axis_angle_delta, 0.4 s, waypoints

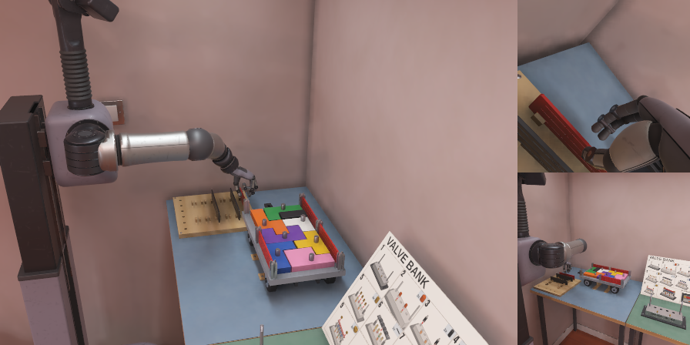R 529 152 58, 0 0 -100, 100 0 0, 18, tips 13 24 105, 20 55 106, 6 55 105, -8 34 55. Base. Camera 232 -1395 873, 20 88 -42, 98 -22 1

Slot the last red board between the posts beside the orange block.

position: -0.1 0.0 -2.1; gripper: 1.0; thumb: 0.0 0.5 -0.1; index: 0.0 -0.3 -0.1; middle: 0.0 -0.3 -0.1; ring: 0.0 0.0 0.0
base: 0.0 0.0 0.0
